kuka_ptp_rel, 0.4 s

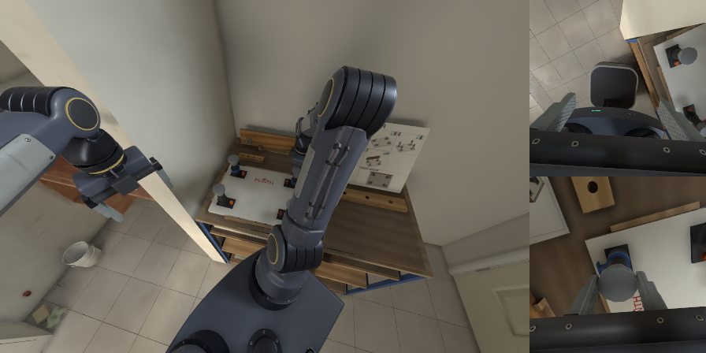R joints 36 9 -19 109 -12 46 -68, 256 -513 136, 0 0 -100, -34 94 0, 48. L joints -44 25 0 80 -14 89 47, 377 -15 366, 0 0 -100, 0 -100 0, 110. Torso joints 580. Base. Head -46 52. Camera 23 -56 727, 42 -44 -79, -73 -69 0

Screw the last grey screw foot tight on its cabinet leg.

R: PTP_REL {A1 -4.65, A2 0.20, A3 -5.42, A4 0.20, A5 1.77, A6 -0.34, A7 44.94}
R: GRIP(42.6)
